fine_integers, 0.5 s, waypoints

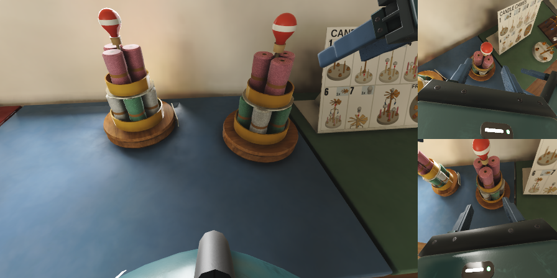R 386 -188 303, 67 25 -70, 35 -94 -1, 66. L 466 -77 402, 54 -46 -71, -65 -76 0, 66. Base. Head 1 43. Camera 112 2 393, 73 2 -68, 2 -100 0
38596,-18772,30314,-27273,-4795,-11447,6562,46606,-7660,40210,25177,-9241,10446,6579,0,0,0,224,7520

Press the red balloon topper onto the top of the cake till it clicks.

38612,-18776,30281,-27283,-4789,-11442,6562,43530,-5326,41061,25212,-9251,10365,6579,-13,15,0,218,7517
